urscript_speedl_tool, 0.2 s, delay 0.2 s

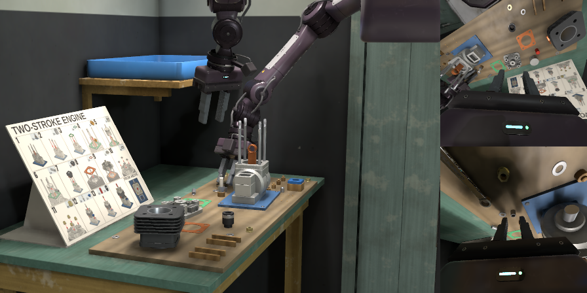R 17 429 1863, -30 86 -40, 80 0 -60, 25. L -19 201 1538, -17 97 20, -76 0 -64, 40. Base. Camera 475, 0 17 98, 100 0 0

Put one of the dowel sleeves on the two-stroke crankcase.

speedl(in_tool([-0.003, 0.001, 0.007, 0.00, 0.00, 0.00]), a=5) # right
rq_move(197) # right
speedl(in_tool([0.000, 0.000, 0.000, 0.00, 0.00, 0.00]), a=5) # left
rq_move(163) # left
set_base([0.000, 0.000, 0.00])
